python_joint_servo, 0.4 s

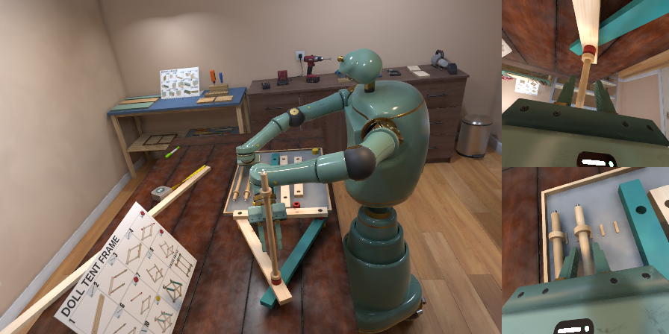R joints 91 -11 -122 32 -143 125 90, 588 -152 24, -1 -71 -71, -100 1 0, 27. L joints 134 65 -141 95 -157 122 -98, 437 592 160, -12 71 -70, -98 -18 -1, 34. Torso joints 340. Base. Camera 338 1314 825, 15 -87 -48, -99 -11 -12
right.servo_j([1.584, -0.186, -2.127, 0.553, -2.492, 2.174, 1.566])
right.gripper.move(0.027)
left.servo_j([2.343, 1.140, -2.458, 1.657, -2.737, 2.135, -1.710])
left.gripper.move(0.034)
torso.move(0.340)
base.move(0.000, 0.000, 0.000)

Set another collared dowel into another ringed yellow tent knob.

right.servo_j([1.586, -0.187, -2.128, 0.554, -2.492, 2.177, 1.566])
right.gripper.move(0.000)
